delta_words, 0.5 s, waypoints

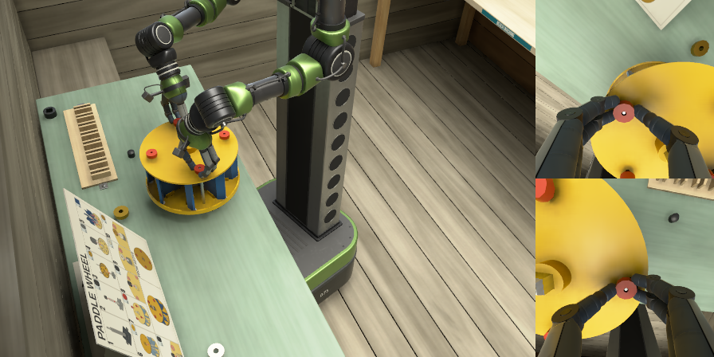R -252 1042 1250, 0 100 1, -58 -1 81, 18, tips 0 -18 144, 12 17 146, -12 17 146. L -181 1042 1065, 1 100 0, -86 1 52, 19, tips 0 19 145, 12 -15 146, -12 -18 146. Base. Camera 1230, 0 71 70, 100 1 0

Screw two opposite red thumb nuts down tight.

R up 1 tipnear 1 cw 36 close 14t500502499i500499500m500499500 L up 1 away 1 cw 37 close 14t500498499i500501499m500502499 B500500500
